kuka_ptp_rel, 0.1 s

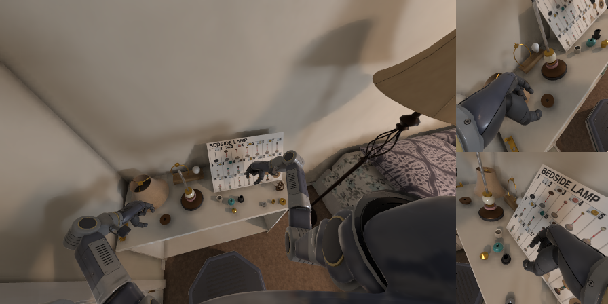R joints 37 16 -15 75 47 -84 -48, 457 -224 142, -20 33 -92, 85 52 0, 19, tips 15 23 124, 16 70 125, 6 43 74, -10 40 66, -21 39 59. L joints -3 -1 39 96 38 -85 -57, 383 271 142, -8 -19 -98, -91 42 0, 26, tips 15 -18 124, 15 -76 126, 6 -44 74, -10 -40 66, -21 -39 60. Torso joints 715. Base. Camera 107 -18 831, 62 -15 -77, -23 -97 0

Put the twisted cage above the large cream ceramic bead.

R: PTP_REL {A1 2.38, A2 0.39, A3 1.45, A4 -0.71, A5 -0.27, A6 -1.40, A7 -2.00}
R: GRIP(22.9)
L: GRIP(26.2)
